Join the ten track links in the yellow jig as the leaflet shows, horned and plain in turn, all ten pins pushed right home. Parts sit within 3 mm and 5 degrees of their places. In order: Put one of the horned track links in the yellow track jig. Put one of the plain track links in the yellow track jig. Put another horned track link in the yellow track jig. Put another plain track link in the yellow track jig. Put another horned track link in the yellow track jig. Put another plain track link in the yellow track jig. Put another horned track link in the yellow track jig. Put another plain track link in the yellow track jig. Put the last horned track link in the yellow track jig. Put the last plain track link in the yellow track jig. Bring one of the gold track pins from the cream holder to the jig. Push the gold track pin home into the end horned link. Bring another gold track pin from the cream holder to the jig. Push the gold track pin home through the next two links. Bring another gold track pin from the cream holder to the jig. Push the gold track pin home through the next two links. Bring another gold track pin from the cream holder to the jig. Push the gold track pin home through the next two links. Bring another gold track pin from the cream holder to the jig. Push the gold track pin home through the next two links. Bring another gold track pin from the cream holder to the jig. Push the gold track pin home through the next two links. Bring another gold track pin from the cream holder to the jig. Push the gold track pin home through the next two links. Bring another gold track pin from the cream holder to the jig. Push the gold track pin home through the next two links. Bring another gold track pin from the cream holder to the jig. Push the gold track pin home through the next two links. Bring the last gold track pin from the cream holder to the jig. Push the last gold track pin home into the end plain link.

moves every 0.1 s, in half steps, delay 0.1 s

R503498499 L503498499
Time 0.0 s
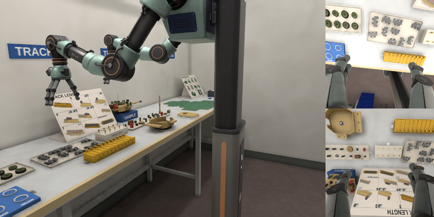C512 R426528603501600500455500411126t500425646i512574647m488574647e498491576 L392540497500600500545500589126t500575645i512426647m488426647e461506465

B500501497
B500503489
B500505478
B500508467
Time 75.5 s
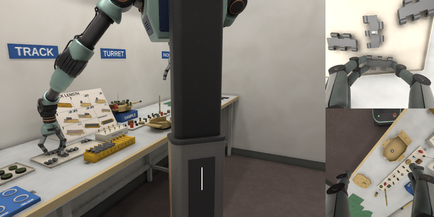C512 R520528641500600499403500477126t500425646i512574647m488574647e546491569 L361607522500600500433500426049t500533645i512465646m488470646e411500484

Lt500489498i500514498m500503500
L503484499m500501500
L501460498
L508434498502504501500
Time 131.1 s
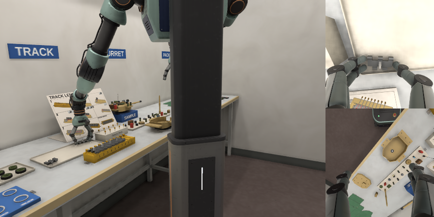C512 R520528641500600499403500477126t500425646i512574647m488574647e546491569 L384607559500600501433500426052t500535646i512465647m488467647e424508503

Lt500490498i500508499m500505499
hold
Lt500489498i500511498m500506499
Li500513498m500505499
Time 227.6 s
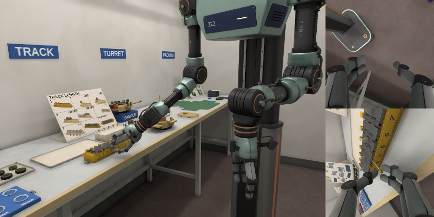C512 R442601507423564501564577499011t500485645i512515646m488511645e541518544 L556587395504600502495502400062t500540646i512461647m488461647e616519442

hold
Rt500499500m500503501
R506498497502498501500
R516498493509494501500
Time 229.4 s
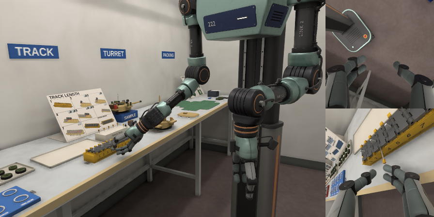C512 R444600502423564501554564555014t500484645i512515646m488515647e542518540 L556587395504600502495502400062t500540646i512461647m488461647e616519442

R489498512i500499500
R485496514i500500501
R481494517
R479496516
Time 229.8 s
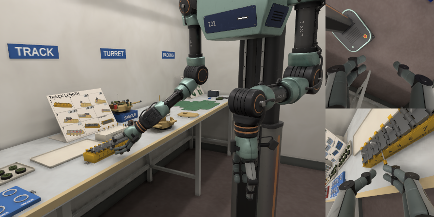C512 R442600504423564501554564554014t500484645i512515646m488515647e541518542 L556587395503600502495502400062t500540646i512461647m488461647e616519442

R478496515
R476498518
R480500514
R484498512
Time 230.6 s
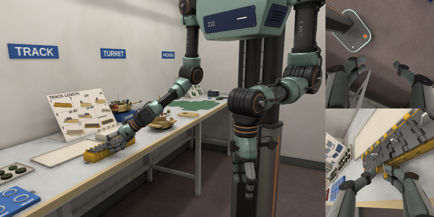C512 R435599508423564501554564555014t500484645i512515647m488515647e535518544 L556587395504600502495502400062t500540646i512461647m488461647e616519442

hold
R499498502
R502498501
R510502494
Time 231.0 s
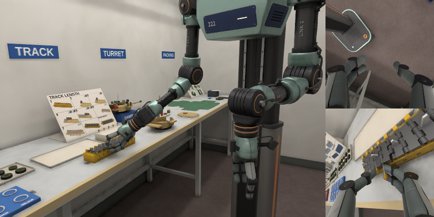C512 R435599508423564501554564555014t500484645i512514647m488515647e535518544 L556587395504600502495502400062t500540646i512461647m488461647e616519442

R520506489i500501500
R531504483
R537498480
R540496479
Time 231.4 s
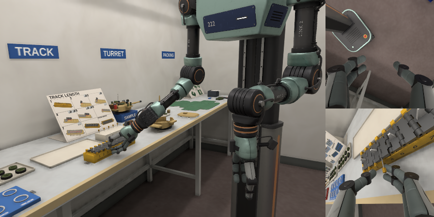C512 R441600504423564501554564555014t500484645i512516647m488515647e539518542 L556587395504600502495502400062t500540646i512461647m488461647e616519442

R536498481
R524498486
R514498492i500499500
R505498499
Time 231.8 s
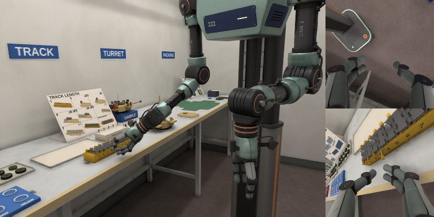C512 R445600501423564501554564555014t500484645i512516647m488515647e544518540 L556587395504600502495502400062t500540646i512461647m488461647e616519442

hold
hold
R502498501
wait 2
R493496505
R486494508
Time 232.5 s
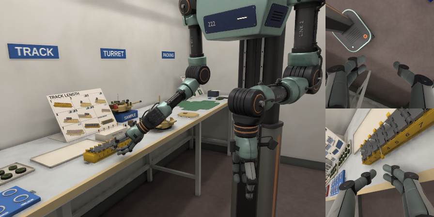C512 R445600502423564501554564555014t500484645i512515647m488515647e543518540 L556587395504600502495502400062t500540646i512461647m488461647e616519442

R485494510
R491496508
R491498508
R488498509
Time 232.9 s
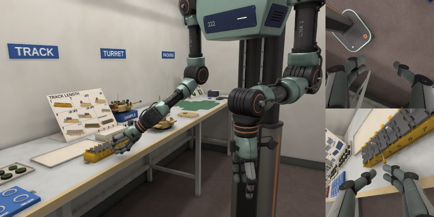C512 R443600503423564501554564555014t500484645i512515647m488515647e541518542 L556587395504600502495502400062t500540646i512461647m488461647e616519442

R487498511
R483496513
R478498515
R472498516i500501501
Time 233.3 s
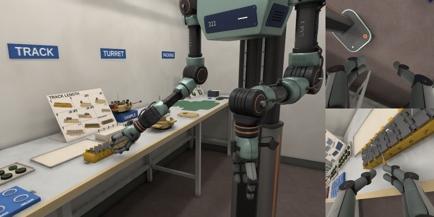C512 R441599505423564501554564554013t500484645i512514646m488515647e539518543 L556587395503600502495502400062t500540646i512461647m488461647e616519442

R475498516
R478498515
R480498514i500501501
R484498512
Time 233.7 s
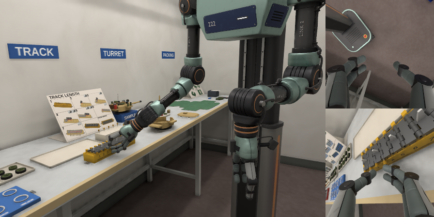C512 R437600507423564501554564554014t500484645i512515646m488515647e537518544 L556587395504600502495502400062t500540646i512461647m488461647e616519442

R488498509
hold
Ri500501501
hold
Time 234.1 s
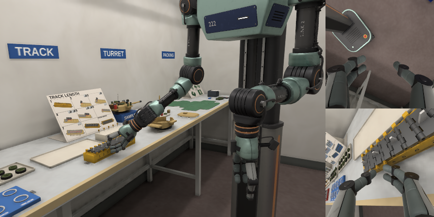C512 R437600507424564501555564554014t500484645i512515646m488515647e536518544 L556587395503600502495502400062t500540646i512461647m488461647e616519442

R492496507
R504494500
R517484494501500503500i500501501
R519450499496504502500
R513416510488512500500i500499500
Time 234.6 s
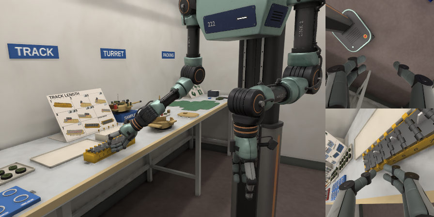C512 R439595506423564502555565553014t500484645i512516647m488515647e540518545 L555587395504600502495502400062t500540646i512461647m488461647e616519442

R507420536472532500500
R505442560456552500500i500499499
R502472573448562502500
R502486577445564503500
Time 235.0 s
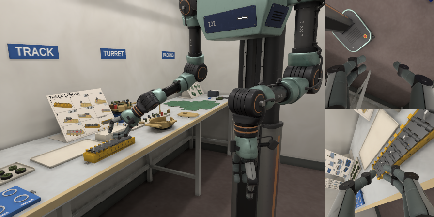C512 R440583519425565510566575506014t500484645i512515646m488515647e542514557 L556587395504600502495502400062t500540646i512461647m488461647e616519442

R503496575446564506500
R502496573449564508500
R504496574450566511500
R503496575447568511500
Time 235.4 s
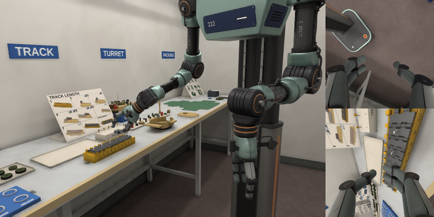C512 R440582533427566518554572457014t500484645i512515646m488515647e540510566 L556587395504600502495502400062t500540646i512461647m488461647e616519442

R503496575448566514500
R502496573450564515500
R504498574451566518500
R504496574452568519500
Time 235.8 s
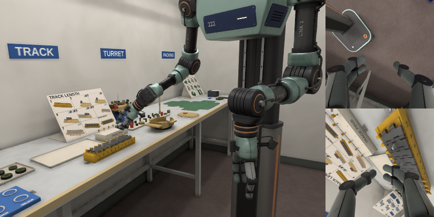C512 R440582549431567528516552416014t500484645i512515646m488515647e536505575 L556587395504600502495502400062t500540646i512461647m488461647e616519442

R504496574453568521500
R504496574454566524500
R504496574455566527500
R503496575455566527500
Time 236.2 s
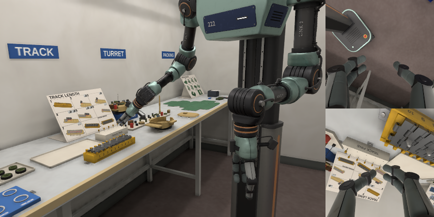C512 R441581567436566539460515409014t500484645i512515646m488515647e532499583 L556587395504600502495502400062t500540646i512461647m488461647e616519442

R503496575455566530500
R502496573457566531500
R504496574458566533500
R503496575459566534500
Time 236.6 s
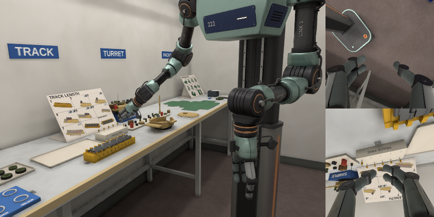C512 R441581583441566548425477438014t500484645i512515646m488515647e527493588 L556587395504600502495502400062t500540646i512461647m488461647e616519442

R502496573460566537500
R502500573463564536500
R497520570468556535500
R490540561477542528500
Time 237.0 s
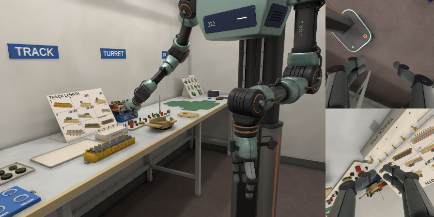C512 R440584598447564555417447482014t500484645i512515646m488515647e524490590 L556587396504600502495502400062t500540646i512461647m488461647e616519442

R485554542487524515500
R486556524
R491548511
R497534505
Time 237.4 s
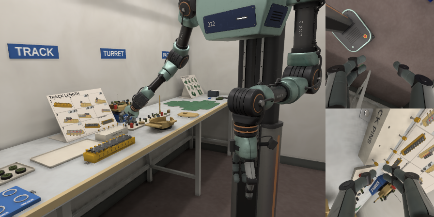C512 R438595603448564557419443490014t500484645i512515646m488515647e522499581 L555587395504600502495502400062t500540646i512461647m488461647e616519442

R500514500
R503504499
hold
hold
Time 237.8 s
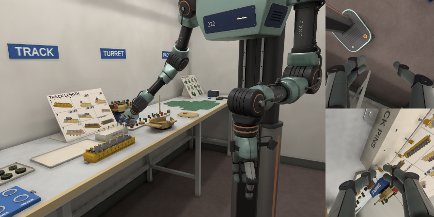C512 R437596603448564557419443490014t500484645i512515646m488515647e522500579 L556587395504600502495502400062t500540646i512461647m488461647e616519442

hold
hold
hold
R501496498
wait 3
Rt500505500i500496500m500495500
hold
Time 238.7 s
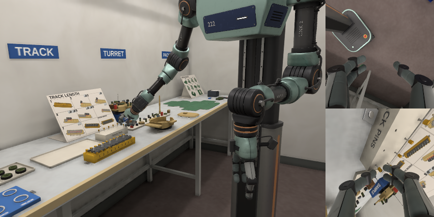C512 R437596603448564557418443490010t500486645i512514646m488513647e522500579 L556587395504600502495502400062t500540646i512461647m488461647e616519442

Ri500496500m500495500
Rt500505500i500496500m500495500
Rt500505500i500496500m500495500
Ri500496500m500495500
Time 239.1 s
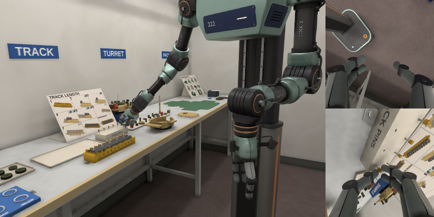C512 R437596603448564557418443490002t500491646i512510647m488508647e522500579 L556587395504600502495502400062t500540646i512461647m488461647e616519442

Rt500501499i500499499m500499499
Rt500503498i500496498m500498498
Rt500507496i500494497m500496497
hold
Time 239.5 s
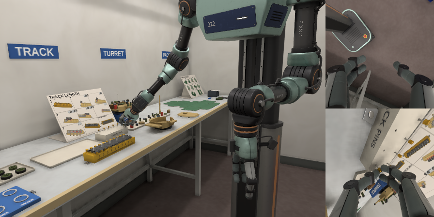C512 R437596603448564557418443490000t500492645i512510646m488505645e522500579 L556587395504600502495502400062t500540646i512461647m488461647e616519442

R502484501t500507497i500493498
R502460501
R502432501
R503408499i500493497
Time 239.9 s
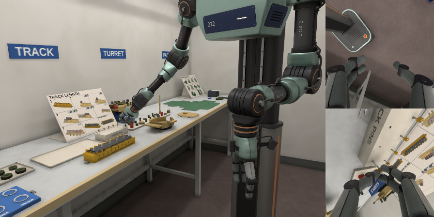C512 R437586603448564557419443490000t500493644i512510647m488503644e522494586 L556587395504600502495502400062t500540646i512461647m488461647e616519442

R507410483506490494500i500492497m500498500
R511428458514470483500
R514456432523452472500
R516484417532440465500
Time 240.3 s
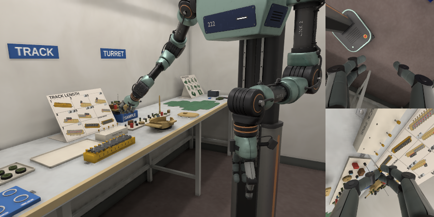C512 R439574596445565552417454469000t500493644i512509647m488503645e519480596 L556587396504600502495502400062t500540646i512461647m488461647e616519442

R517502410536436465500
R517508410537434468500
R517510410539434469500
R517510410539432472500
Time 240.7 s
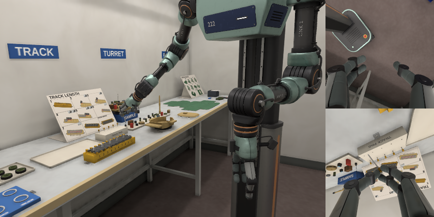C512 R442576574438567541439491421000t500493644i512509647m488503645e526488592 L556587395504600502495502400062t500540646i512461647m488461647e616519442

R516510408541430473500
R517510410542430476500
R517510410542430478500
R517510410544430479500
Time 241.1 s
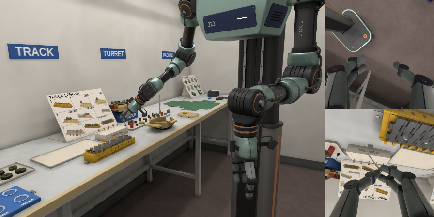C512 R445578555433568529485525404000t500493644i512509647m488503645e535497585 L556587395504600502495502400062t500540646i512461647m488461647e616519442

R516510408547430483500
R518510409546430485500
R519510411546432487500
R517510410547430490500
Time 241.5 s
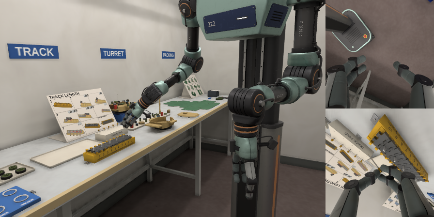C512 R448581536429568517533554423000t500493644i512509647m488503645e544506574 L556587395504600502495502400062t500540646i512461647m488461647e616519442

R515510414548432493500
R516512412550432494500
R516516412550432497500
R515524414548434500500
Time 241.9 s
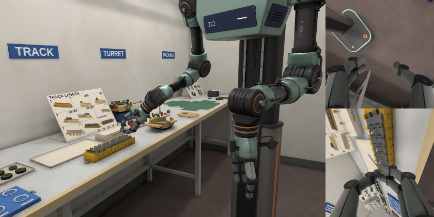C512 R451584520426567507560570463000t500493644i512509647m488503645e551511561 L556587395504600502495502400062t500540646i512461647m488461647e616519442

R511542428541444501500t500505498i500491496m500498499
R506562453527462502500
R503568479513480501500
R500560496
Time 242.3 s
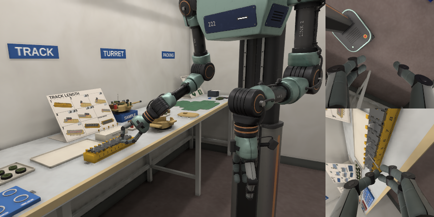C512 R452595509425566499566575497000t500493645i512509646m488503645e551515550 L556587395504600502495502400062t500540646i512461647m488461647e616519442

R499540502
R501518503
hold
hold
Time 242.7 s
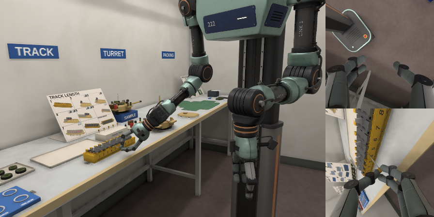C512 R452600509425566499566575498000t500493645i512509646m488503645e549516548 L556587395504600502495502400062t500540646i512461647m488461647e616519442

hold
hold
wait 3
R501500503
hold
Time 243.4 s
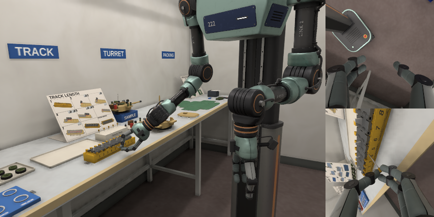C512 R452600509425566499566575498000t500493645i512509646m488503645e549516548 L556587395504600502495502400062t500540646i512461647m488461647e616519442

hold
hold
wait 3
R502500501505496507500
R501500503509494512500
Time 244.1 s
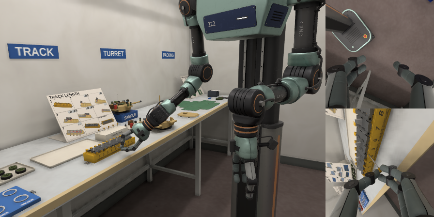C512 R451600509424566499566575498000t500493645i512509646m488503645e549516548 L556587395504600502495502400062t500540646i512461647m488461647e616519442

R499500502507496511500
R496498502503498506500
R495500504
R494500506
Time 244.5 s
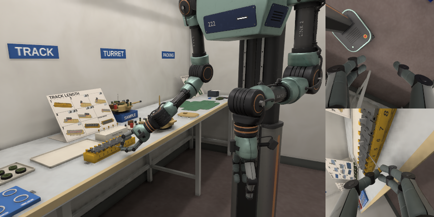C512 R451601509420561499561580503000t500493645i512509646m488503645e548517547 L556587395504600502495502400062t500540646i512461647m488461647e616519442

R495498504
R495498504
hold
hold
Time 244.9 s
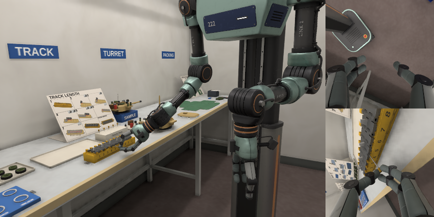C512 R449601510420561499560580503000t500493645i512509646m488503645e547517547 L556587395504600502495502400062t500540646i512461647m488461647e616519442

hold
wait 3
R495498504
R488498509
R481498512
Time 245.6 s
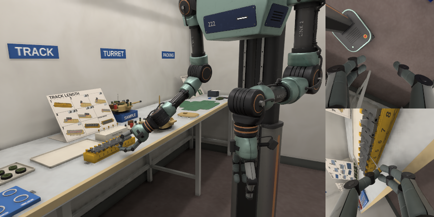C512 R449601511420561499561580503000t500493645i512509646m488503645e546517548 L556587395504600502495502400062t500540646i512461647m488461647e616519442

R484500512
R491500508
R495498504
hold
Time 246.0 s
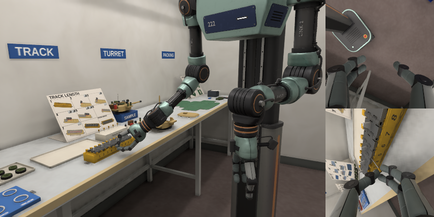C512 R446601513421561499561579503000t500493645i512509646m488503645e544517549 L556587395504600502495502400062t500540646i512461647m488461647e616519442

hold
hold
Rt500504499i500493497
Rt500501500i500498499m500499500
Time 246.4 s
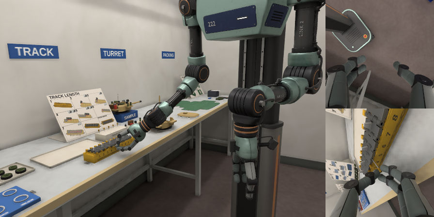C512 R446601513420561499561580503000t500493645i512509646m488503645e544517549 L556587395504600502495502400062t500540646i512461647m488461647e616519442

Rt500499500i500501500m500501500
Rt500498500i500502500m500503500
Rt500497500i500503500m500504500
Rt500495500i500504500m500505500
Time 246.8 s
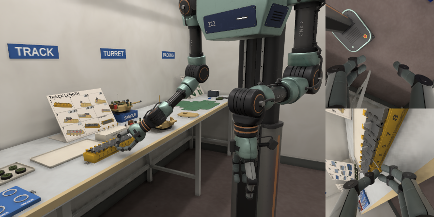C512 R446601513420561499561580503002t500490645i512512646m488505645e544517549 L556587395504600502495502400062t500540646i512461647m488461647e616519442

Rt500494500i500505500m500508501
Ri500502500m500508501
Ri500501500
Rm500504501
